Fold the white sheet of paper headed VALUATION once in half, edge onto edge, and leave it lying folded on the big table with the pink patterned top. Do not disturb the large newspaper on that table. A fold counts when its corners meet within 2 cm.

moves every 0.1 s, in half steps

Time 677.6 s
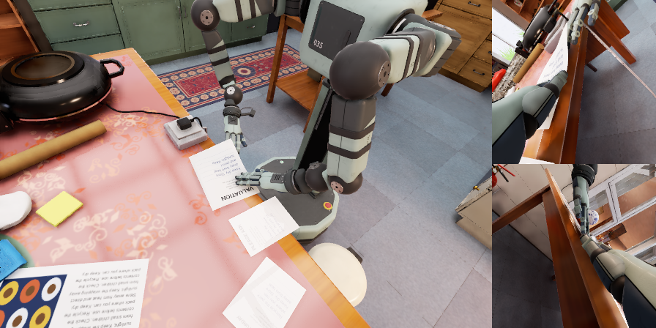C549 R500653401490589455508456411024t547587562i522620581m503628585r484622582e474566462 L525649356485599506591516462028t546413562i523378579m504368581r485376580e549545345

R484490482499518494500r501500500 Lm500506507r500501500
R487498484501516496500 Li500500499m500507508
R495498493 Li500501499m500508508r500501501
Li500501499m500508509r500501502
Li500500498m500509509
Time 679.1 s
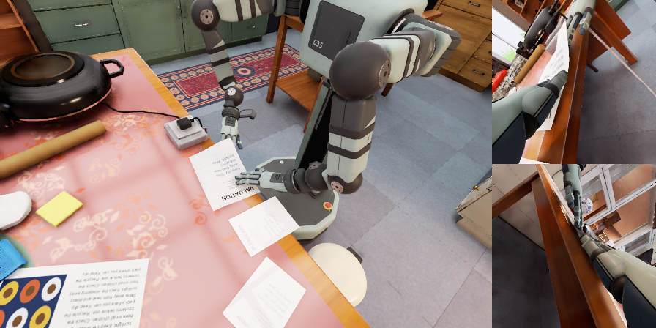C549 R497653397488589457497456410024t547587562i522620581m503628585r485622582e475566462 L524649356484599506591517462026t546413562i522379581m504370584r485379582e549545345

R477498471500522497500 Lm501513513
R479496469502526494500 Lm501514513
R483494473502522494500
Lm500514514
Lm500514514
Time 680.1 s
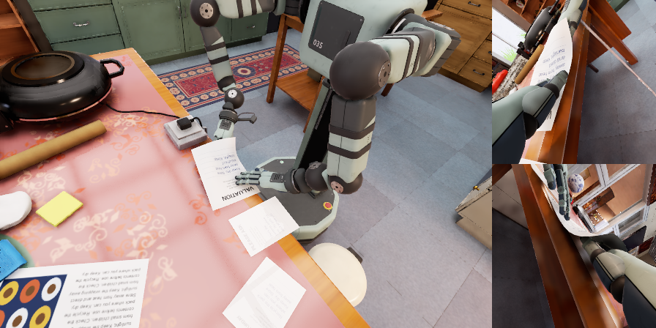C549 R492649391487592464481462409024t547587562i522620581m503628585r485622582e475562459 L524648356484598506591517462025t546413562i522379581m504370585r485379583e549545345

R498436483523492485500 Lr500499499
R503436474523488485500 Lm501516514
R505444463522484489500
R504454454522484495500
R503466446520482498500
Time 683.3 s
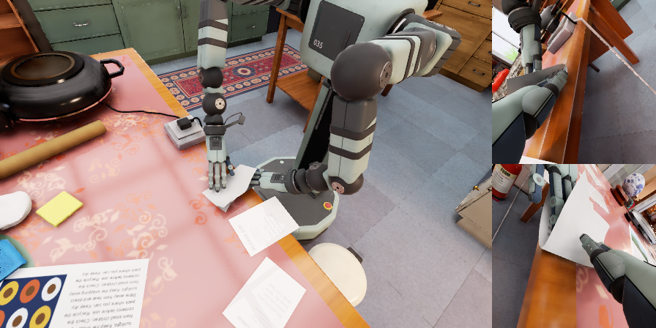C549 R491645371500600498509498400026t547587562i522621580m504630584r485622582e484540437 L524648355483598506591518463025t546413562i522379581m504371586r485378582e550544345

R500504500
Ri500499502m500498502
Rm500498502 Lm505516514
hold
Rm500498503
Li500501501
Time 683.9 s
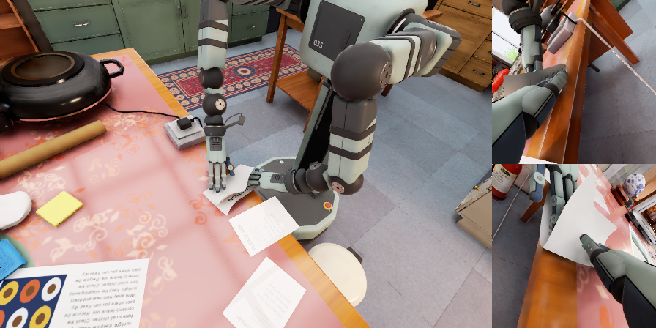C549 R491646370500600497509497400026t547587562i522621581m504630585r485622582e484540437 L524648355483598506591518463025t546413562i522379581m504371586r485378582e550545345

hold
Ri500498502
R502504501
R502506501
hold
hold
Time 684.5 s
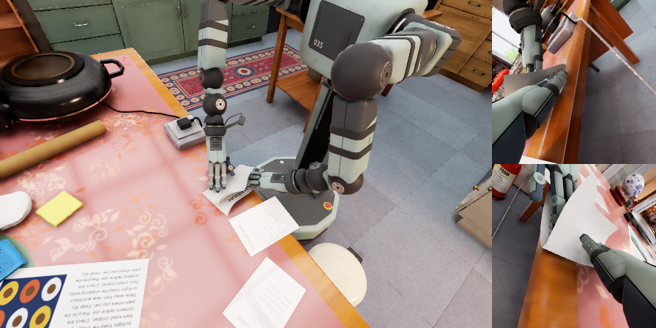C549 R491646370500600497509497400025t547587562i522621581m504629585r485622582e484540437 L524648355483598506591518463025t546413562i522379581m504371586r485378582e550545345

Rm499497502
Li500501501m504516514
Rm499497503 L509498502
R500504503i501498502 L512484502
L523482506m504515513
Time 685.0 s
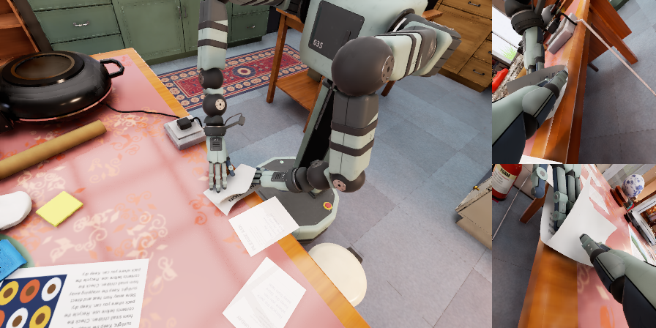C549 R492646370501600497510496401025t547587562i523621580m505629585r485622582e484540437 L525646355485599506591516463022t546413562i522380582m505376591r485380584e550542345

L541490510i500499500m504511510
L552498509m503508506r500497497
Ri499498503 L556502510m502506505
Rm498496504 L555504509i500500499r500500499
R499504502i499501499 L552502509i500501500m499499499r500501501e530504467
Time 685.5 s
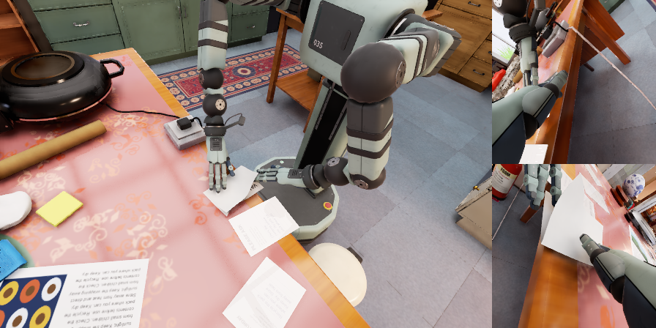C549 R492646370500600497510497401025t547587562i523619583m504630584r485622582e484540437 L538646357487599505591515462018t546413562i522380582m507384598r485378582e553543341

R484502497m498496505 L543474502498500496500m497492493e526468478
R464502491i500501498 L532436490498500493500i500501500m497490491
R449502486m498495506 L513416475496502492500i500501500
R446504487 L494418464498500490500i500497496m499494494
R461502491 L490444471498500493500
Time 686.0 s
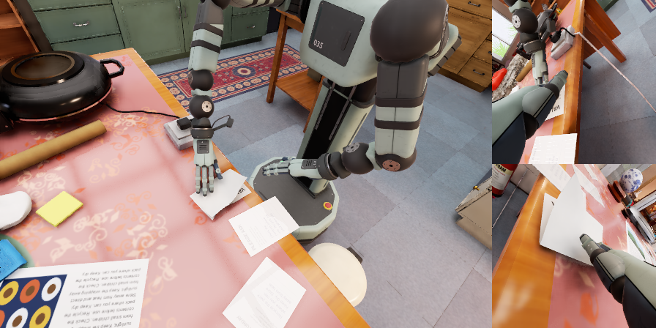C549 R481646367500600497510497401025t547587562i522620581m504630585r485622582e484543437 L542629351493600503592508462023t546413562i522383586m504372587r485378582e557526342

R481504497 L496476486
Rm498495506
hold
Rm498494506 Li500501500
R499504504 L499498502
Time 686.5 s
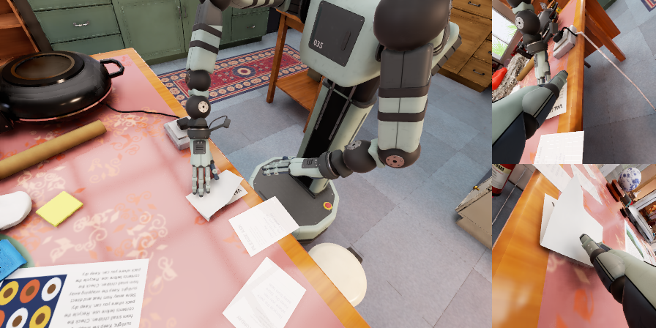C549 R480646366500600497509497401025t547587562i522620581m503629585r485622582e484544437 L542628351493600503592507462023t546413562i522383586m504371586r485378582e557522344

L489500501500496500500i501498497
L462502502500486500500i501496495
Rm499494505 L434504505500476500500
R501504506503500500500 L420502506500472500500
L427512504500474500500
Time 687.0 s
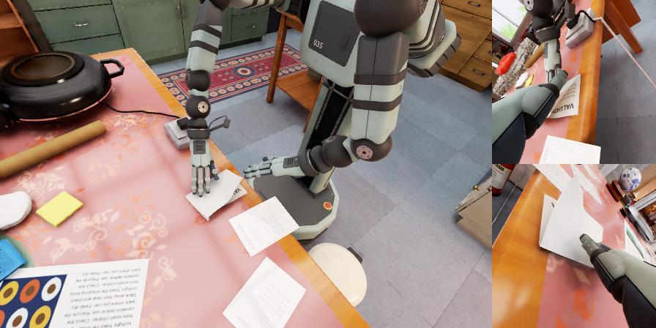C549 R480646366500600497510497401024t547587562i522620581m502628585r485622582e484544437 L528629351493600502597507478024t546413562i522382585m504371586r485378582e552521351

Rm500495506 L460544495e471542513
L492572488e481572482
Rm501495506 L509568486
L508552491
R500504503 L505536497499498502500
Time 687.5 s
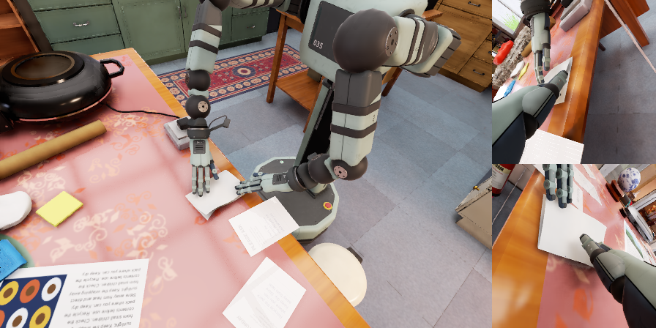C549 R480646366500600496509496401025t547587562i522620581m503628586r485622582e484544437 L526644349493600502598507481024t546413562i522382584m504371586r485378582e548534349

Rm501495505 L503526500i500501500
Li500498497
Rm501496505
Li500497496
Rm501496505 Li500500499
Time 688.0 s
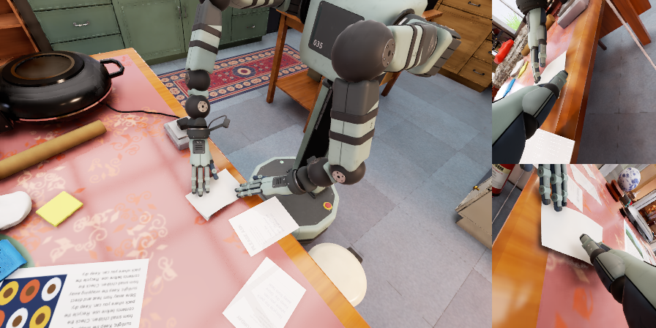C549 R480646366500600496509496401025t547587562i522620581m503629586r485622582e484544437 L526646349492600502598508482025t546413562i522381584m504370585r485378582e548538348

Li500500498m499501500
L502502501i500499498m499501500
Li500497494m499501500
Rm501496504 Li500499496m499501499
Li501497494
Rm501495504 Li500499498
Li500499500m500502500
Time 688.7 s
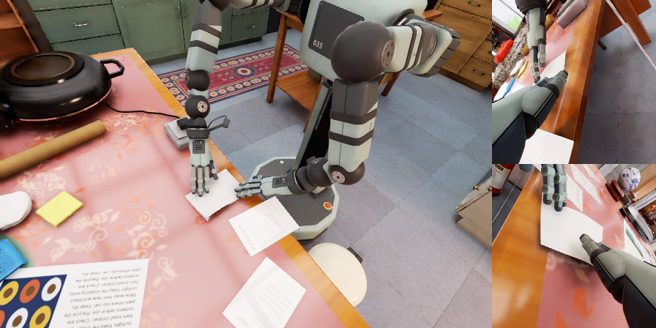C549 R480646366500600496509496400025t547587562i522620581m504629586r485622582e484544437 L526647349492600501598508482026t546413562i523379580m503370583r485378582e548538348

Lm500502501
Lm500501501
Lm500500501
Rm501496505 L502500501
Lm500501503
Ri500500501 L500502500m500502504
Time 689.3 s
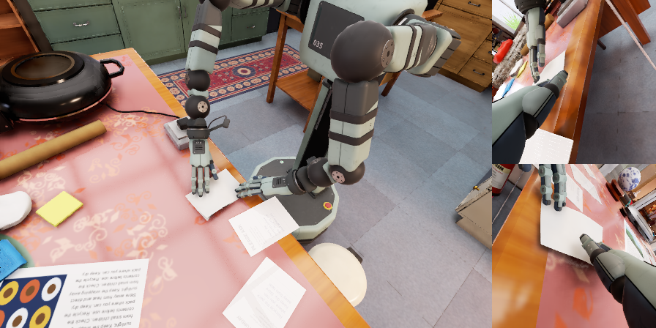C549 R480646366500600497509497400025t547587562i522620581m504629585r485622582e484544437 L526647349492600501598508482026t546413562i522379581m503370583r485378582e548538348

Lm500504505
Lm500504505
L502504501m500504505
Ri500501499 Lm500504505
Lm500505506
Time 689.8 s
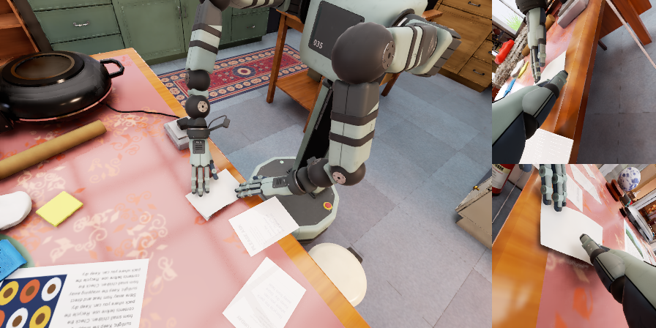C549 R480646366500600497509497400025t547587562i522621581m504629586r485622582e484544437 L526647349491600501598509482026t546413562i522379581m504370584r485378582e549538348

Ri500501498
R506486502503504500500
R512464502500510500500i500500499 Lm500505506
R530464504494518501500 Lm500506507
R552484509487526500500i500501499m499502498 L503502503
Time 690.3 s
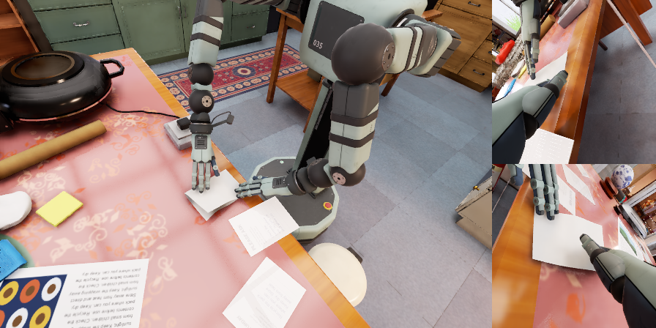C549 R483641367500600495502495400023t547587562i522620582m505625590r485622582e484539438 L526647348491600501598509482026t546413562i522379581m504370584r485378582e549539347

R565504512484532500500m499504496
R568508512483534502500 Lm500507507
R552520507487524503500i500502498 Lm500507507
R527534502493512502500
R508538499496504502500
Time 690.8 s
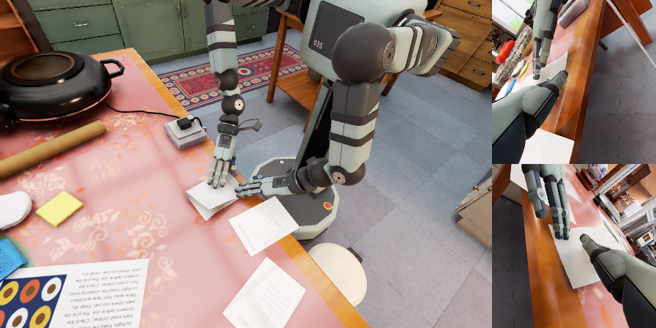C549 R496645368496599484479483404025t547587562i522621581m504629586r485622582e484542436 L526646349491600501598509482025t546413562i522379581m504371585r485378582e549538348

R503528500 Lm500507507
R502514501 L503504503
hold
Lm500507507
hold
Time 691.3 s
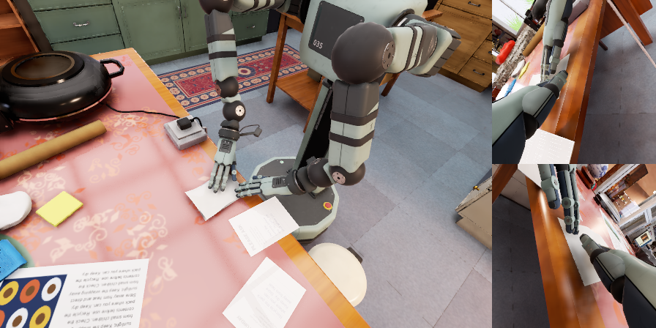C549 R496649368496598483479482404026t547587562i522621581m504629585r485622582e485546435 L525646349491600501598509482025t546413562i522379581m504371585r485378582e549538348

hold
R500502500
R500504500m500499501 Lm500507508
R502506501
Rm500498502
hold
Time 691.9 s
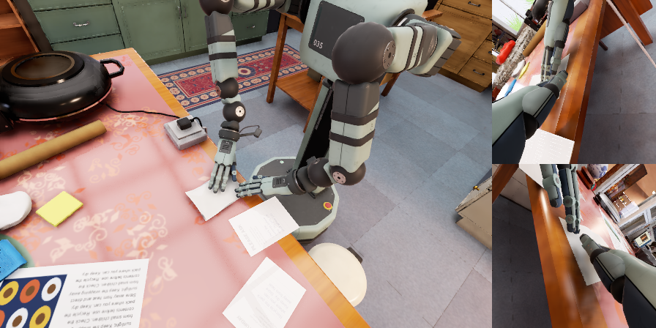C549 R497649368496598482479482404026t547587562i522621581m503631584r485622582e485547435 L525646349491600501598509482025t546413562i522379581m503371586r485378582e549538348

Rm501497503
Rm501496503
Rm501496504
Lm500508507
R502504501m501496505
hold
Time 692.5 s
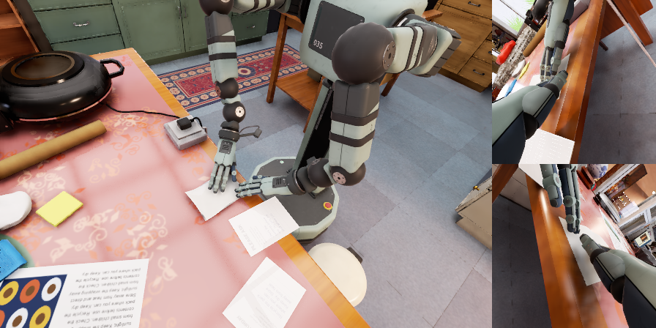C549 R496650368496598482479481404026t547587562i522621581m504630583r485622582e485547435 L525646349491600501598509482025t546413562i522379581m504371585r485378582e549538347

R500504503m501495506
R500506503m501495507
Rm500494507
Lm501507508
Rm500493508
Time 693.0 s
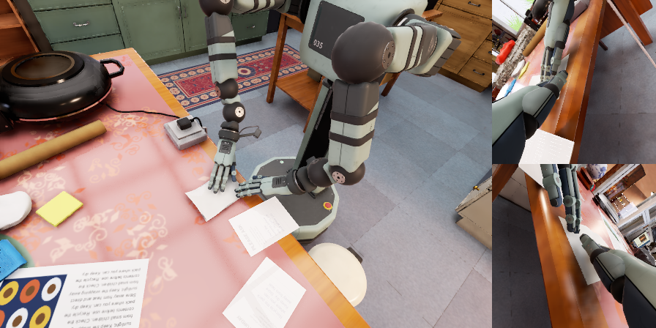C549 R496650368495598481479481404026t547587562i522621581m504631583r485622582e485548435 L525646349491600501598509482025t546413562i522379581m503371585r485378582e549538348

R502504501504500498500m500493508
Rm500492509
hold
Rm500492509 L503484503
R500506503m499491509 L504454501
R492506501504492498500 L524446496499502494500
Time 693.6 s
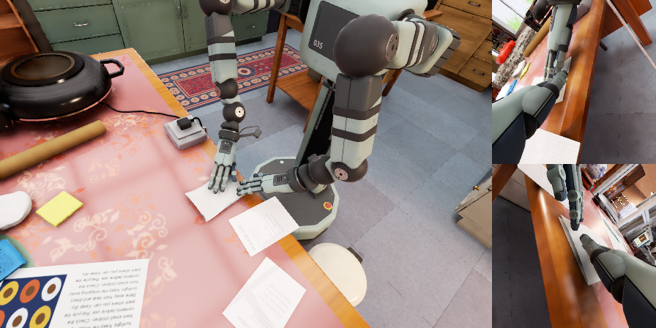C549 R496650367496598481479480404026t547587562i522621581m504630584r485622582e485548435 L526642349492600501598508482022t546413562i522379581m504377592r485378582e549534349

R480506499506480499500 L554462488499502492500m500496496
R473506495506472499500m499491509 L572480482499502492500m500494494
R470506493506470499500 L578484479498502493500m500494494
R468508492506470499500 L577492470498500493500m500497496
R468508492506470499500 L576502459499500492500
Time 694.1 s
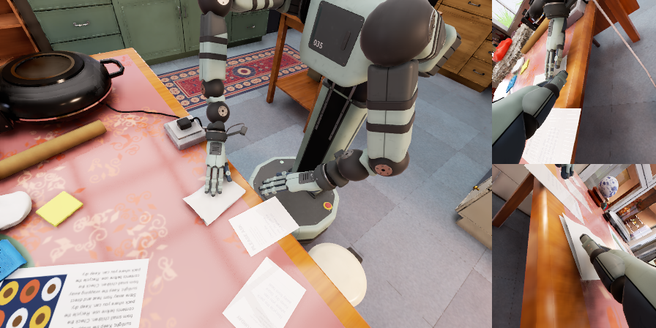C549 R490649365500598480501480402025t547587562i522621581m504629585r485622582e484548437 L543636343498600500598502481025t546413562i522379581m504372587r485378582e556528343

R468508492506470499500 L574508452501500493500
R468506489506470499500m498491509 L571510449501500493500
R469506487506470499500 L552520460499500494500
R469506487506470499500 L522530477
R467508486507470501500 L503530490
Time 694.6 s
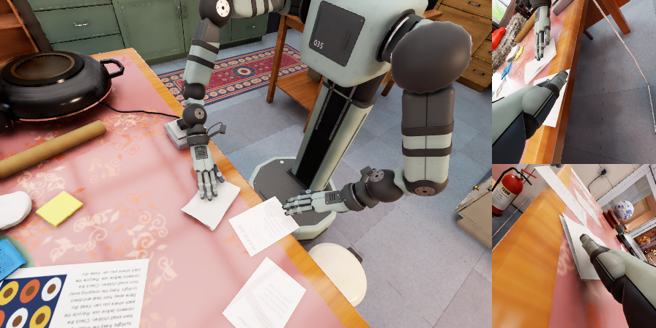C549 R482649361505598481528480406025t547587562i522621581m504629585r485622582e484555436 L557640332503600500598497481025t546413562i522379581m504371585r485378582e565533333

R467508483506470502500 L498522499
R470508483506470502500m497491509 L499516502e492520501
R473506483506472502500 L500512500
R479508491507480501500 L502510501
hold
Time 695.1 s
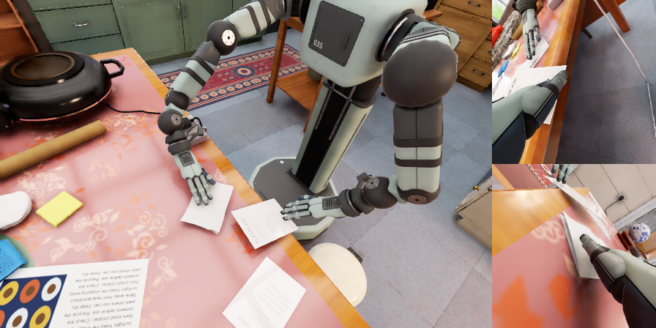C549 R475649356510598483551480416026t547587562i522621581m504629585r485622582e489573434 L557645332503600500598497481025t546413562i522379581m504371585r485378582e564538332

Rm497490510
hold
hold
R499506504m497489511
R508506496
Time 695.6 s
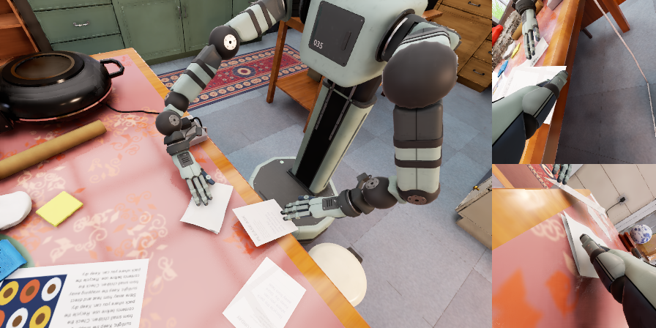C549 R474650356510598483551480417026t547587562i522621581m504630584r485622582e490575434 L557645332503600500598497481025t546413562i522379581m504371585r485378582e564538332

R528506482504500501500
R545506467m497489511
R553508461506500502500
R549508466m501489510
R540508476m503489511
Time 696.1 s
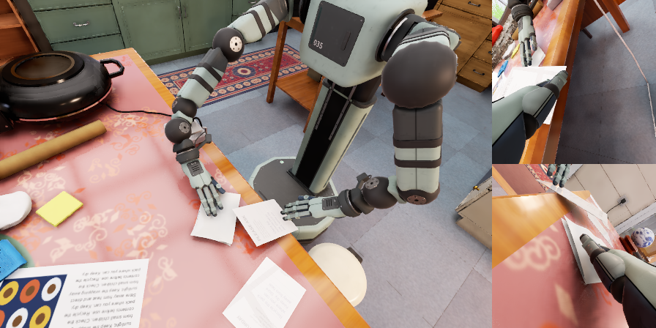C549 R483649348510598482551480417025t547587562i522621581m499629586r485622582e494574429 L557645332503600500598497481025t546413562i522379581m504371585r485378582e564538332

R530508486m504490510
R517510496m505490510
Rm505490510
Rm505490510
Rm505490510
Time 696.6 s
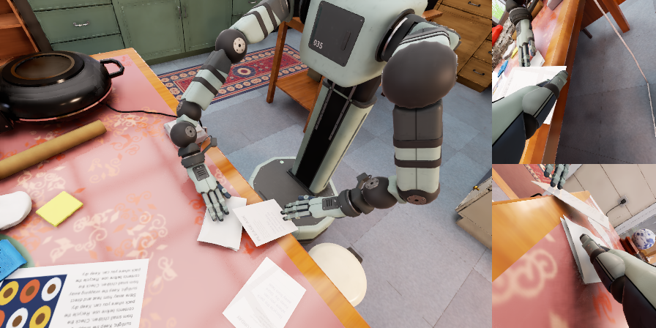C549 R486649345510598482551480416025t547587562i522621581m501629586r485622582e496574427 L557645332503600500598497481025t546413562i522379581m504371585r485378582e564538332

R511508506m505490510 L499498502
R516508506m505489510 L497492500
R518508507 L494490498
Rm505489510 L492490494500500503500m500501501
L485494490501500506500m499501501
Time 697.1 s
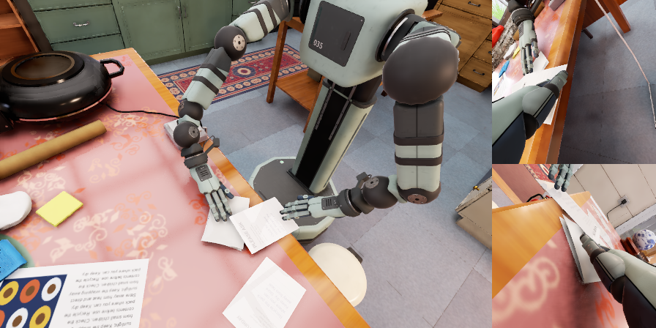C549 R488649345510598482551480416025t547587562i522621581m503629585r485622582e495572427 L556643331502600500598498481025t546413562i522379581m504371585r485378582e564536333

L477500484503500513500m499500500
L467508478503500518500
L459514474503500518500
Rm504489511 L462518477502500517500
L477518486501500514500
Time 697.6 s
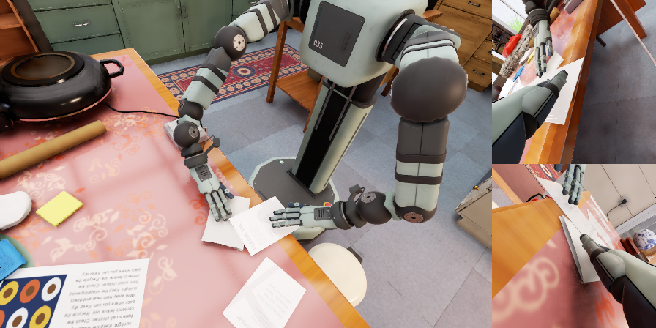C549 R488649345510598483551480416025t547587562i522621581m504629585r485622582e495571427 L547646325489599502597512481025t546413562i522379581m503371585r485378582e568542328

L491512495501498508500
Lm500501501
L500502503499500502500
hold
Lm500501502
